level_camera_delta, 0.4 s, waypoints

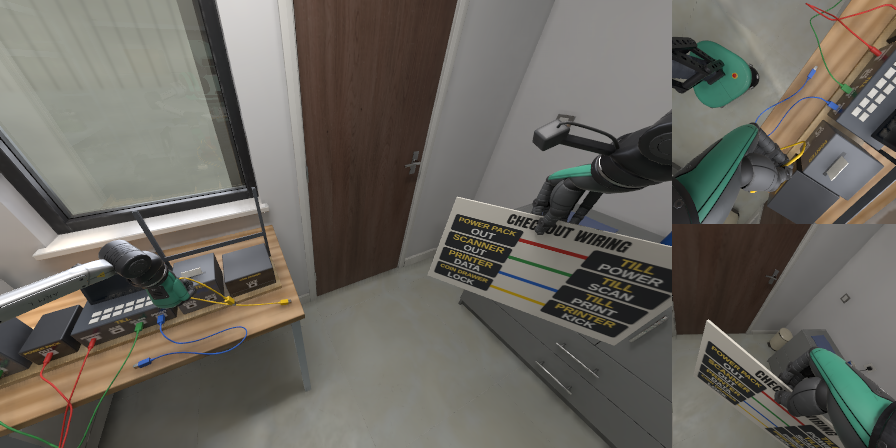R 372 240 330, 0 100 1, 40 -1 91, 0, tips 15 41 124, 22 54 126, 4 53 125, -13 52 122, -27 52 108. L -423 491 405, -12 55 83, -9 -84 54, 0, tips 13 -42 124, 18 -50 125, 3 -45 123, -9 -31 80, -18 -32 72. Base. Head 0 36. Camera 1529, 0 58 81, 100 0 0

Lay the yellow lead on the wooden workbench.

R500500500500500500500t501531485i497479490m501491495r501495498 L484572482491489498500t504477490i501514494m502507496r500501499l501500501
